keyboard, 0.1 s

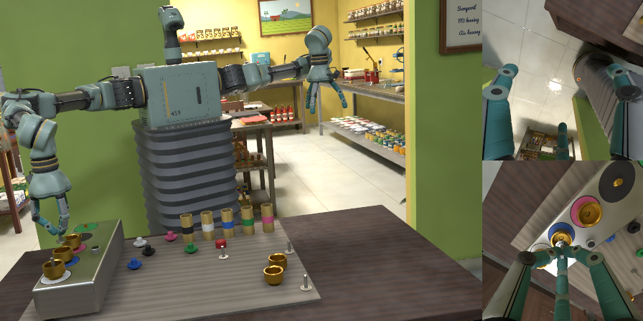R -484 378 1038, 0 100 1, 94 -1 35, 3, tips 0 -10 146, 8 4 146, -8 4 146. L 270 223 1635, -1 100 0, -53 0 -85, 142, tips 0 82 147, 71 -41 147, -71 -41 147. Base. Camera 561, -2 23 97, 100 10 0

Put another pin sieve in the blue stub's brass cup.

R> f1 x3
